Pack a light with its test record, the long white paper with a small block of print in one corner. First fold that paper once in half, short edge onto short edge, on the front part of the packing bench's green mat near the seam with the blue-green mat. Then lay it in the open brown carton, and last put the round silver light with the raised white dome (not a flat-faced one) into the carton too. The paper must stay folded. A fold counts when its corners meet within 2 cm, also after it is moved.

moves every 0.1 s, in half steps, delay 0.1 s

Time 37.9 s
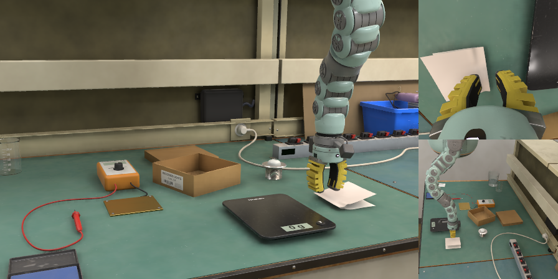C512 R568582510500600501407500462028e571498483

hold
R507504491498502501492
R515506484498502501483
R522508479500502500500
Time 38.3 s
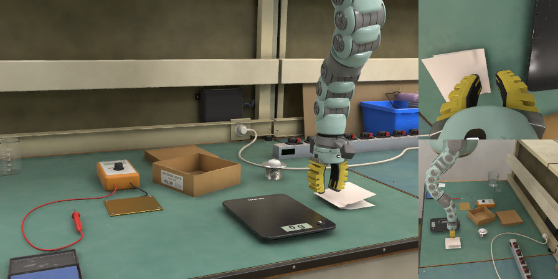C512 R569582509500600500407500463028e572498483

R521508482502502499479
R521512482
R519516481500502500484
R514526486
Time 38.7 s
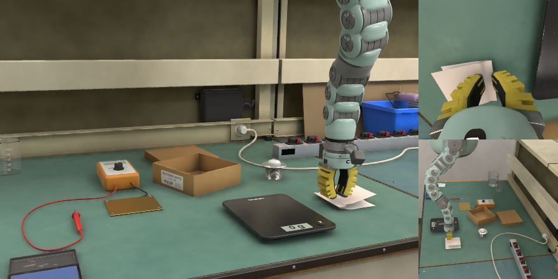C512 R574585505500600500407500464011e575498482

R505532496500502500500
R500528500
R499518503
R502510499499500498497
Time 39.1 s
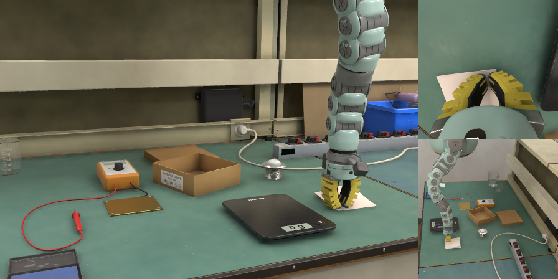C512 R574590504500600500406500465005e575501484

R501504497
R499490498500500500505
R497472503500500500507
R491468522
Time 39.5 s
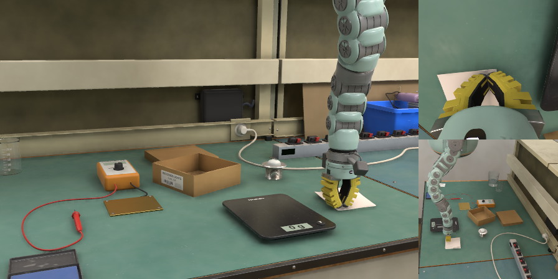C512 R575590504500600500406500465000e575501484

R483478547
R484506544
R489526529
R496532512
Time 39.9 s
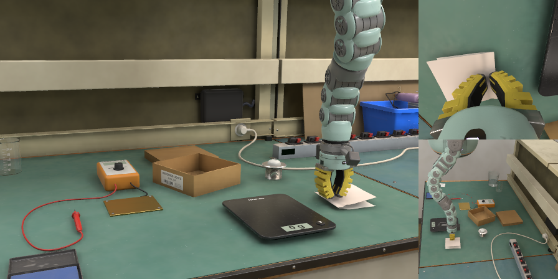C512 R572587511500600501406500465006e573500486

R499524503
R501512502500500500496
R500506500
R498490501500500500504e511494494
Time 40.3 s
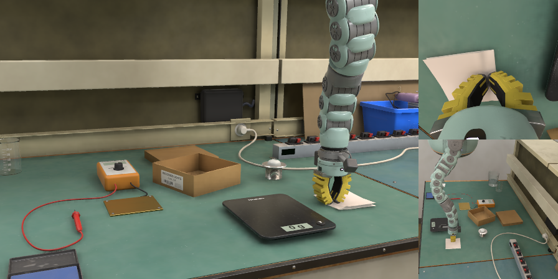C512 R572590512500600500406500465001e572503489

R497472503
R491468522
R484480544
R484504544
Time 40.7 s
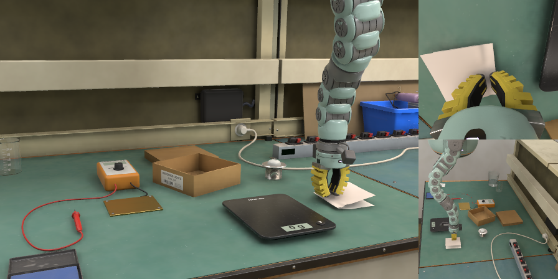C512 R570586515500600500406500465010e573501488

R491526527
R495532510
R497526503
hold
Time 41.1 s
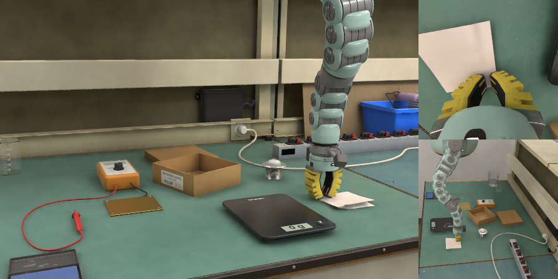C512 R569590520500600500406500465009e571504495

hold
R498498501
R499484498500500500505
R501470491
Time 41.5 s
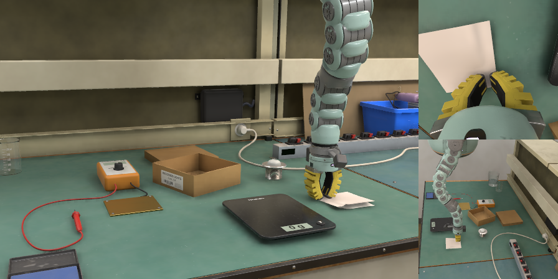C512 R568590520500600500406500465008e570505495

R500464481500500500515
R498472465
R498482460500500500509
R499488462
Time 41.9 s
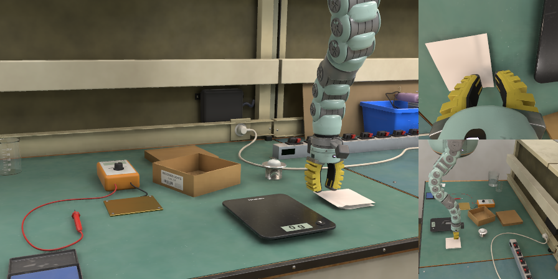C512 R568584516500600500406500465026e571501488

R498492471
R499496485
hold
hold
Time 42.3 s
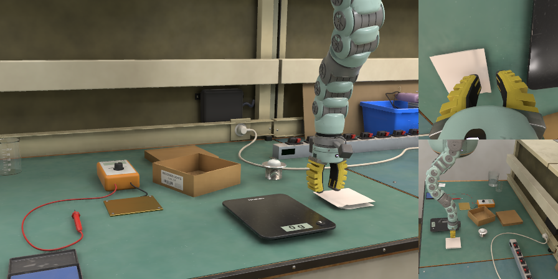C512 R568582510500600500406501465030e571498483

R501512502
R501524504500502500500
R500528506
R500526506501502502500
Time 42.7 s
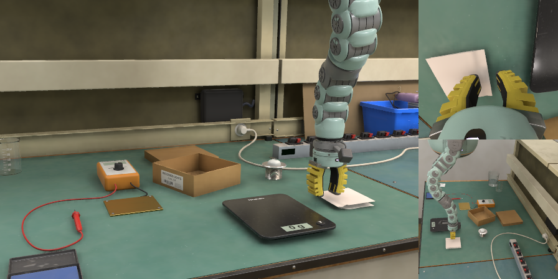C512 R568584510500600500406500466030e571500484

R499524503
R500520500
hold
hold
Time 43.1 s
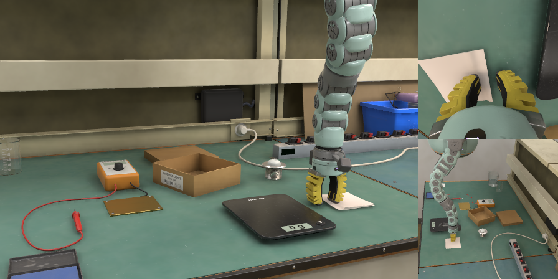C512 R568590511500600500406500466029e570503488

R499502503500500500480
hold
hold
hold
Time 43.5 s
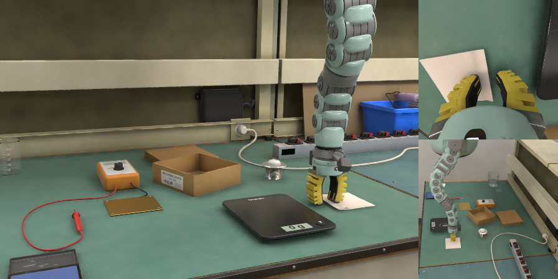C512 R568590511500600500406500466029e570503488

hold
R498502501
hold
hold
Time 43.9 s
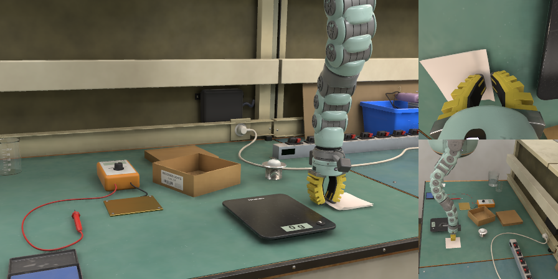C512 R568590511500600500406500466012e570503488

R501500502500500500494
R501498502500500500494
R500498500500500500494
hold
hold
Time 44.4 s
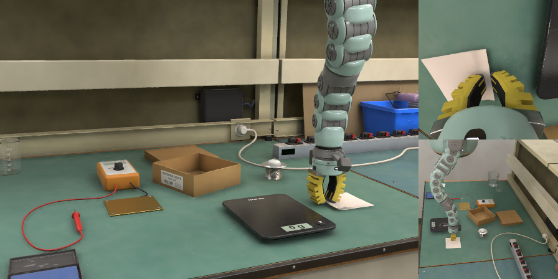C512 R568590511500600500406500466011e570503488

hold
hold
hold
hold
R499486503
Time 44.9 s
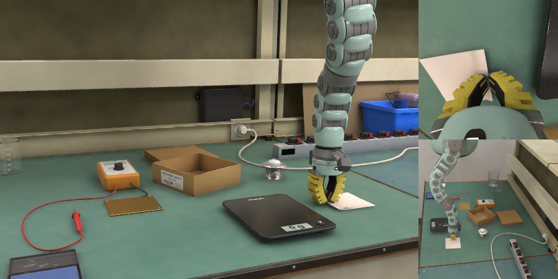C512 R568590511500600500406500466003e570503488

R497472503
R496460501500500500495
R494454500
R486446503500498500500
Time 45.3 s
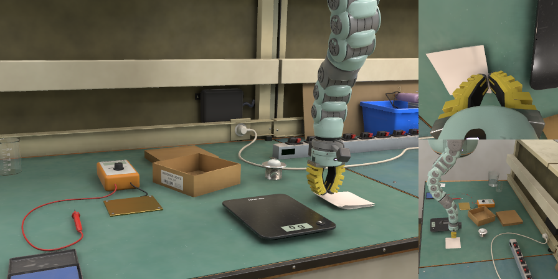C512 R568584512500600500406500466003e571500485

R480440509500496500500
R476438511498496501500
R472440516498496501500e498474494
R478456510
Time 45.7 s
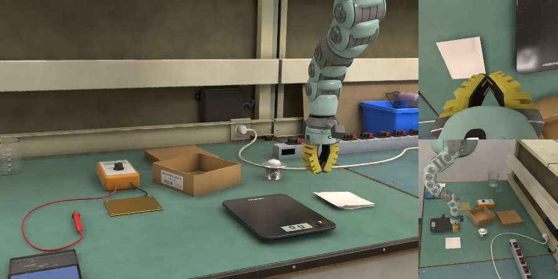C512 R564570514500600501407500464000e570494481

hold
R497498499500500500500
hold
hold
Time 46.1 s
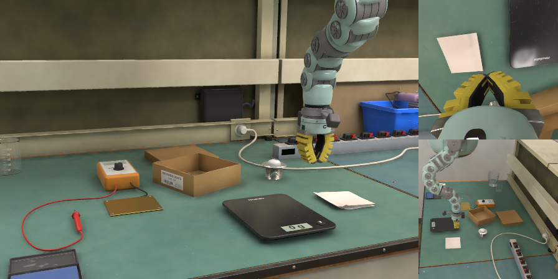C512 R562566515500600500407500463000e570492481

R502502499500500500510
R508512497500502500508
R515524495500502500516
R521536494500502500500
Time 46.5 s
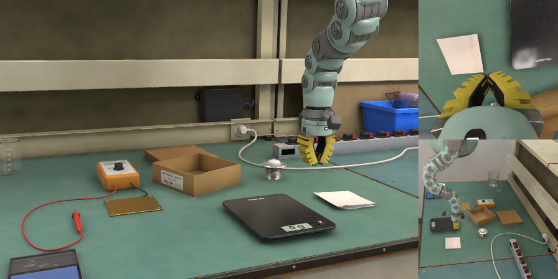C512 R563568514500600500407500464003e570492481

R526542495500504500518
R528544490
R528544490500504500519
R523546494
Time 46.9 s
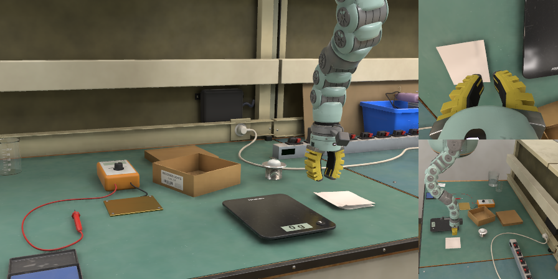C512 R568577513500600500406500466024e572496483

R516548496500502500500
R507544495
R502536499
R500526500
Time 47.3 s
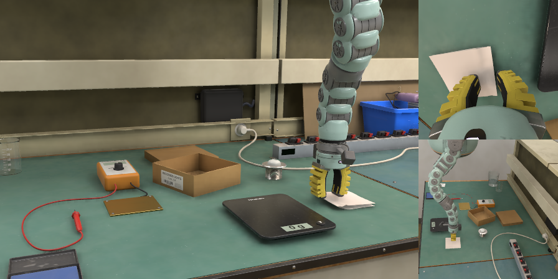C512 R571587512499600500406499467031e573501487

R499518498499500498500
R498510501
hold
hold
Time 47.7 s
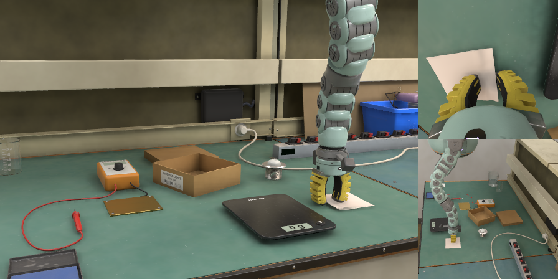C512 R571590512501600500406501467031e572503489

R498504501501502502495
hold
hold
hold
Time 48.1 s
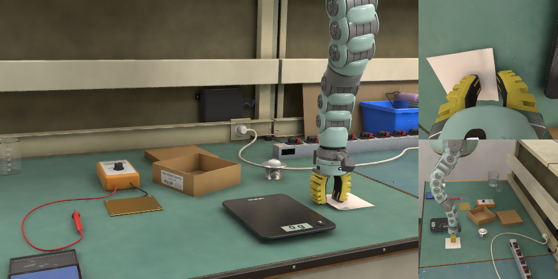C512 R571590512500600500405500468031e572503489

hold
hold
R496504501498500501494
R498504501
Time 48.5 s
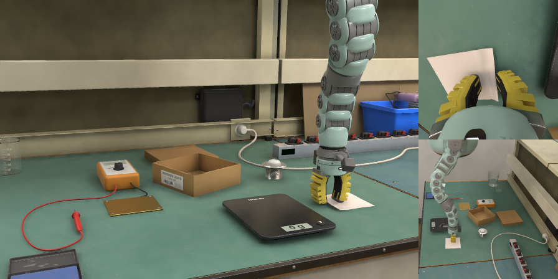C512 R571590512501600500405501467028e572503489

R498504501501500502494
R498504501
R498504501
R498504501
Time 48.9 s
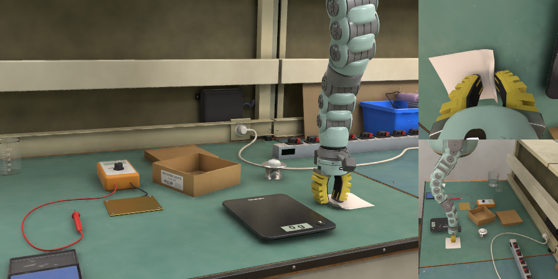C512 R572590512501600501406501467023e572503489

R500504500
hold
hold
R500502500498500501492
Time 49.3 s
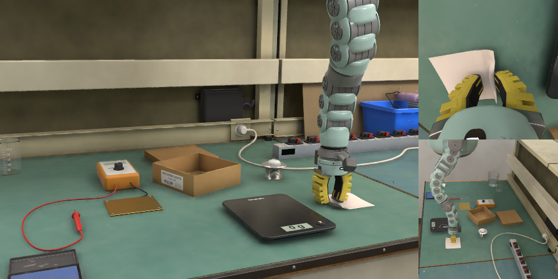C512 R572590512500600501406501467022e572503489

R501502502498500501490
R501502502500500500490
R501500502
R500500500
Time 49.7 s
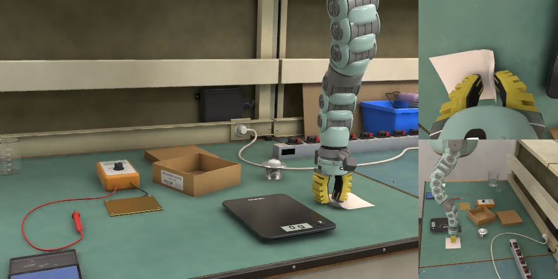C512 R572590513500600500406500467020e573503490

R500500500500500500492
R497500499500500500493
R497500499500500500495
R497500499
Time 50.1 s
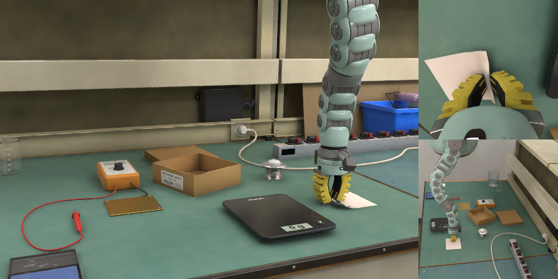C512 R572590513500600500406500467008e573503490

hold
hold
hold
R498486501
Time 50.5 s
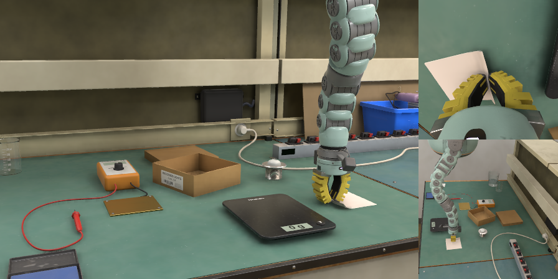C512 R571590512500600500406500467004e572503489

R496470501
R496460501
R494454500
R484446504499498503500
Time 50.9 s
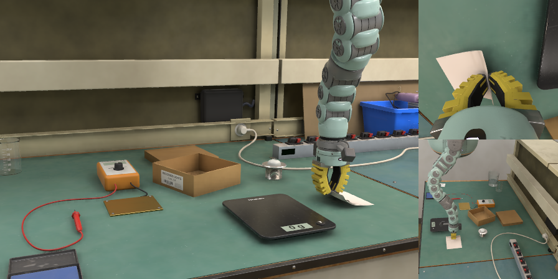C512 R571583513501600500406501467004e573500486

R476440509499496503500
R471436513500494500500e502470487
R469438513500494500500e497472492
R474450511e497478497
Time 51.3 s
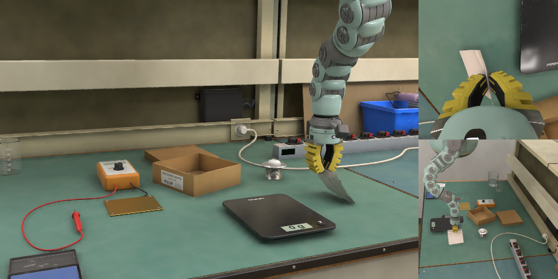C512 R566570515500600500407500464004e573493482

R481466507498498501500
R489482506500498500500
R496494501
hold
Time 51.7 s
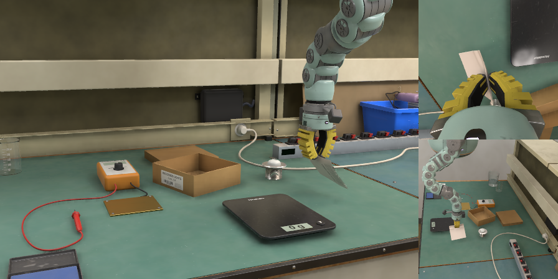C512 R563564516500600500407500463004e572490482

hold
hold
hold
hold
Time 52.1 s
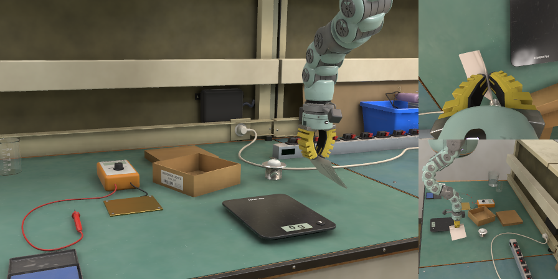C512 R563564516500600500407500463004e572490482

hold
hold
hold
hold
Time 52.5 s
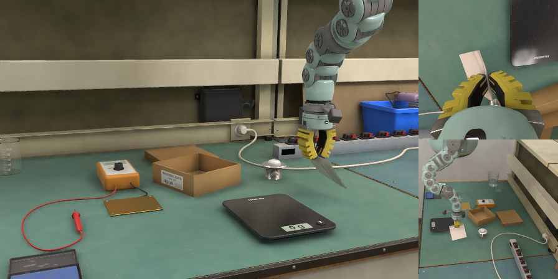C512 R563564516500600500407500463004e572490482

hold
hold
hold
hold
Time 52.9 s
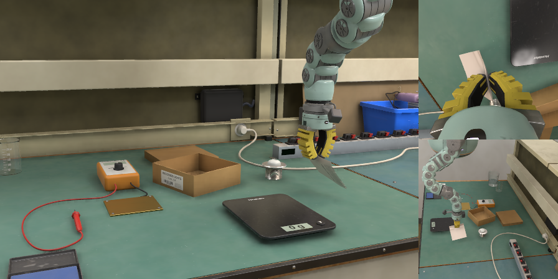C512 R562564516500600500407500463004e572490482

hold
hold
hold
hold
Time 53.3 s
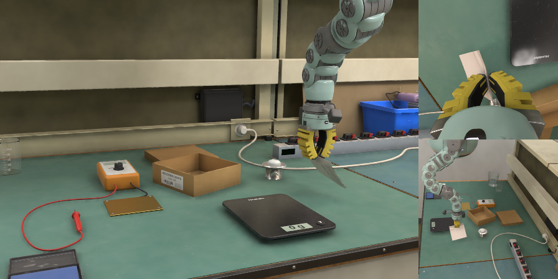C512 R563564516500600500407500463004e572490482

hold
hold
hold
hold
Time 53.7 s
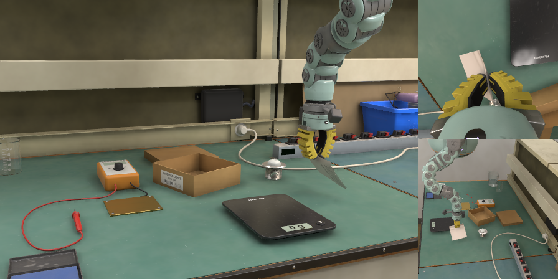C512 R563564516500600500407500463004e572490482

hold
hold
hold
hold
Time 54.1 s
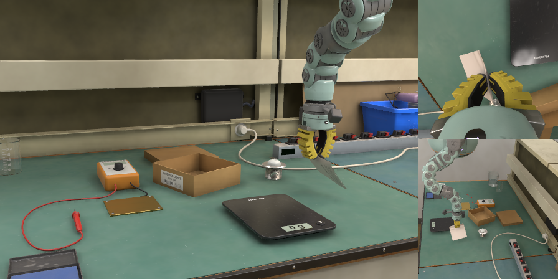C512 R563564516500600500407500463004e572490482

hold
R484494508500498500500
R469488513500494500500
R460486519e470510506
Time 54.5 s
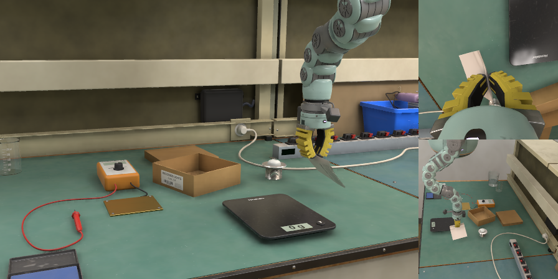C512 R560563517500600500408500462004e571490482

R463486515500494500500e476508511
R462486518500494500500e475504513
R458484519500494500500
R447482525500492500500
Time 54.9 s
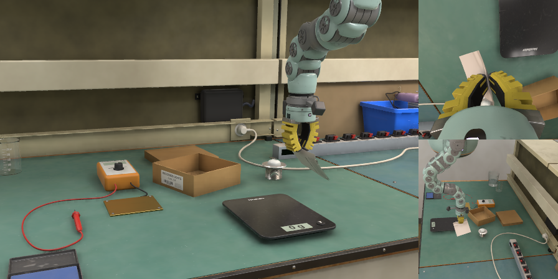C512 R553560520500600500409500458004e565492483

R436482529500490500500
R422484532500488500500
R415486535500488500500
R410488539500486500500
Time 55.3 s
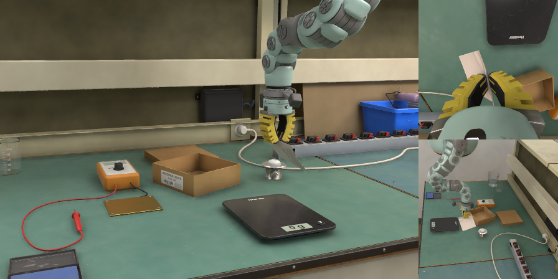C512 R540557526500600500412500453004e557492490

R408492540500486500500
R407496538500486500500
R408498535501486502500
R408498535499486503500
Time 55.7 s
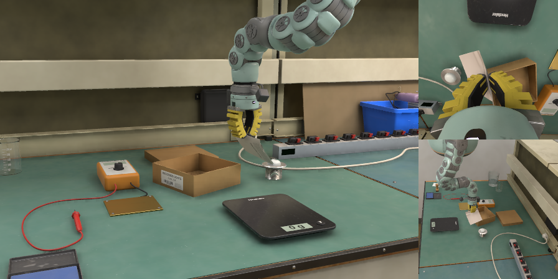C512 R518555535500600501418501443004e544495500

R408500533498486501500
R409500531500486500500
R410500528500486500500
R423498523500490500500
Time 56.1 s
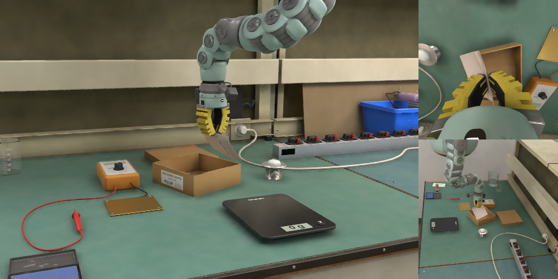C512 R499555541501600500424501435004e529495511

R443498518501492502500
R467498510
R488500502
hold
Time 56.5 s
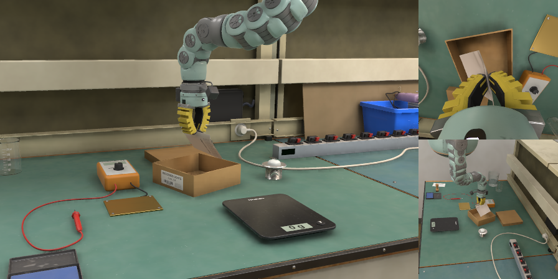C512 R489555544501600500428501431004e519493518

R500500500
hold
hold
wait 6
R500506500e503508503
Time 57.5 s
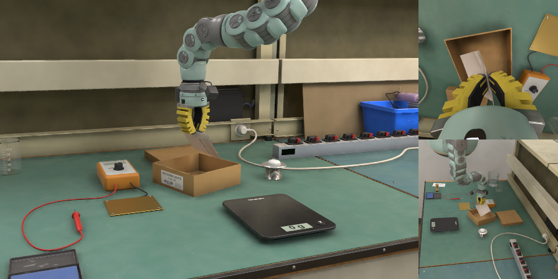C512 R488555545500600500428500431004e519493519

R500522500e503524503
R500538500e501538502
R499548498e500544500
R500548500e499544503
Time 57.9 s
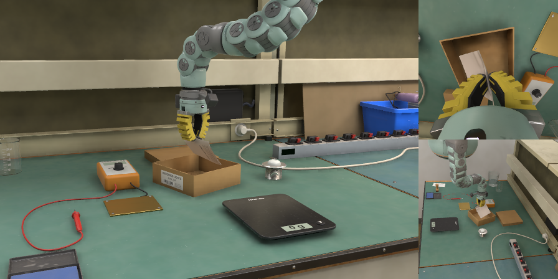C512 R488559545500600500428500431004e520498519

R500542500e500542500
R500528500e499536498
hold
hold
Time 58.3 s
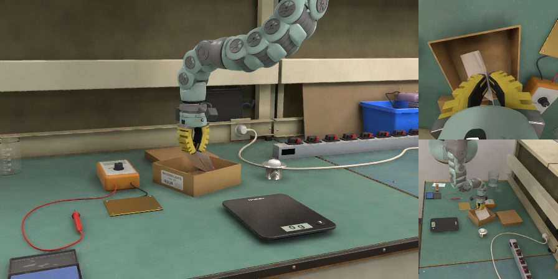C512 R488568544500600500428500431004e520506519

hold
hold
hold
hold
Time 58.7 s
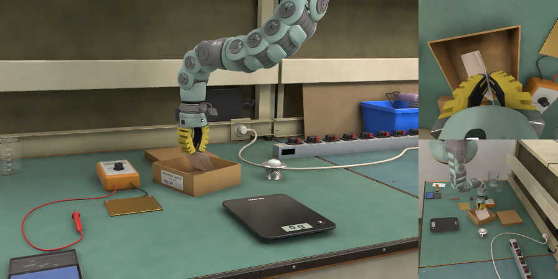C512 R488568544500600500428500431004e520507519

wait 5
R497514499
R494528496
R492540495
R491548493
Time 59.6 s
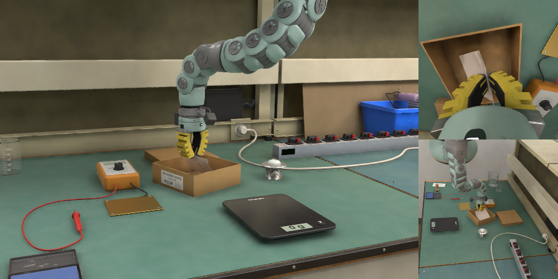C512 R487572544500600500428500431004e519507520

R492552495
R490550495
R492540496
R497530497
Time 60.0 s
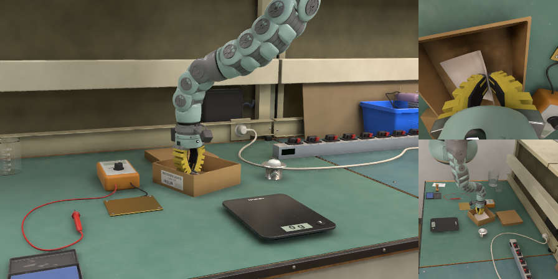C512 R485581543501600501428501431004e516509525

R499524498
R501520497498500501519
R502510499
hold
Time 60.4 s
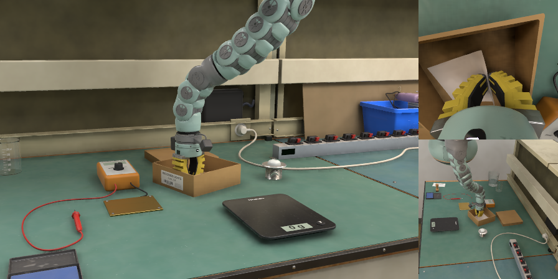C512 R485587542500600500428500431004e514509529

hold
hold
hold
hold
